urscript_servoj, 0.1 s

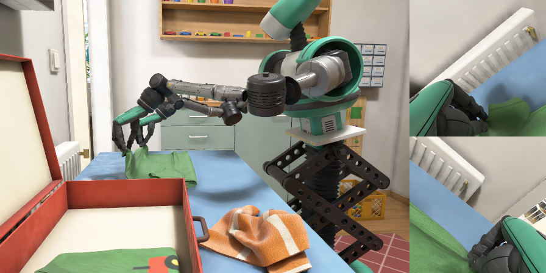R joints 55 30 -41 92 20 -68 39, 670 -158 56, 17 0 -99, 99 1 17, 0, tips 15 43 124, 21 51 126, 5 50 126, -13 47 122, -28 49 109. L joints 86 34 -72 80 46 -66 48, 698 146 105, 4 0 -100, -100 -1 -4, 0, tips 16 -41 125, 22 -54 127, 4 -50 125, -12 -47 122, -28 -49 109. Torso joints 159. Base. Camera 578 1138 304, -12 -98 -17, -99 13 1
servoj([0.9515, 0.5319, -0.7201, 1.6067, 0.3526, -1.1783, 0.6784]) # right
rq_move(255) # right
set_thumb([0.015, 0.043, 0.124]) # right
set_index([0.021, 0.051, 0.126]) # right
set_middle([0.005, 0.050, 0.126]) # right
set_ring([-0.013, 0.047, 0.122]) # right
set_little([-0.028, 0.049, 0.109]) # right
servoj([1.4971, 0.5983, -1.2601, 1.3985, 0.7976, -1.1592, 0.8433]) # left
rq_move(255) # left
set_thumb([0.016, -0.041, 0.125]) # left
set_index([0.022, -0.054, 0.127]) # left
set_middle([0.004, -0.050, 0.125]) # left
set_ring([-0.012, -0.047, 0.122]) # left
set_little([-0.028, -0.049, 0.109]) # left
set_torso([0.159])
set_base([0.000, 0.000, 0.0000])

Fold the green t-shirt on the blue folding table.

servoj([0.9098, 0.5606, -0.7170, 1.6730, 0.3065, -1.1616, 0.7129]) # right
set_thumb([0.020, 0.081, 0.102]) # right
set_index([0.018, 0.027, 0.114]) # right
set_middle([0.005, 0.038, 0.119]) # right
servoj([1.4717, 0.6619, -1.2598, 1.5287, 0.7305, -1.1624, 0.9194]) # left
set_thumb([0.020, -0.083, 0.101]) # left
set_index([0.018, -0.028, 0.114]) # left
set_middle([0.005, -0.040, 0.119]) # left
set_little([-0.028, -0.050, 0.109]) # left
